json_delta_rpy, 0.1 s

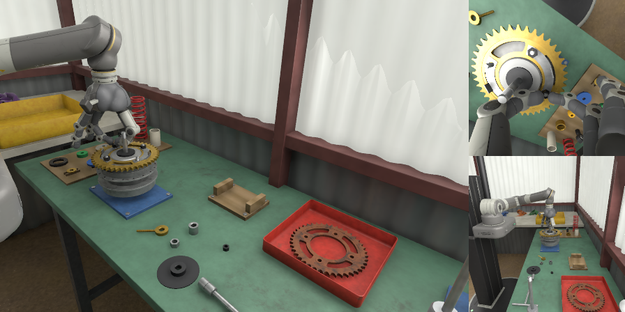R 423 225 883, 0 0 -100, -56 83 0, 6, tips 0 -18 158, 30 100 173, 0 12 160, -30 102 173. Base. Camera 140 -581 1243, 61 66 -44, 75 -66 5

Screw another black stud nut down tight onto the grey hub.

{"arm": {"grip": 0.00, "thumb": {"thumb_x": 0.0, "thumb_y": -6.3, "thumb_z": 4.0}, "index": {"index_x": 0.0, "index_y": 2.3, "index_z": -1.8}, "middle": {"middle_x": 0.0, "middle_y": 8.6, "middle_z": 5.0}, "ring": {"ring_x": 0.0, "ring_y": 1.1, "ring_z": 0.0}}}
